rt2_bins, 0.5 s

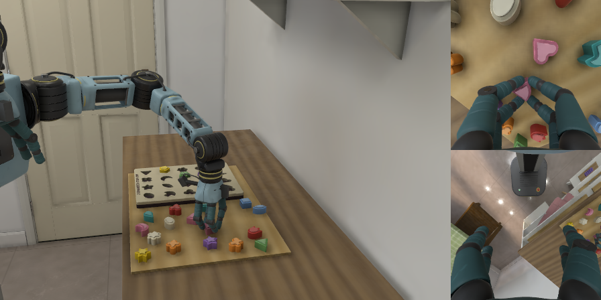R 283 -37 1220, 0 0 -100, 0 100 0, 112, tips 19 -66 131, 19 66 131, -19 66 131, -19 -66 131. L 449 397 930, 0 0 -100, -9 100 0, 4, tips 18 10 130, 19 -10 131, -19 -10 130, -19 9 131. Base. Camera 943 -433 1513, -45 82 -36, 88 48 2

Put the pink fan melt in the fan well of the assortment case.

0 128 128 128 128 128 128 0 128 128 128 128 128 128 128 128 128 128 128 128 127 130 148 128 128 124 255 128 128 128 128 128 128 128 127 128 128 128 128 128 128 128
